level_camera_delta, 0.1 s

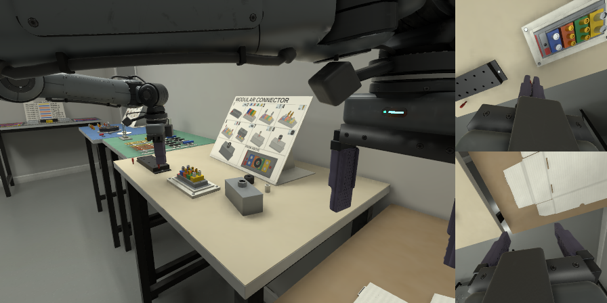R 160 126 204, 0 100 0, 50 0 -86, 94. L -223 209 719, 2 100 0, 8 0 -100, 6. Base. Camera 280, 0 25 97, 100 2 0

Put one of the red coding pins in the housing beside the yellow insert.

R500500500 L513477488500517501494 B500500500
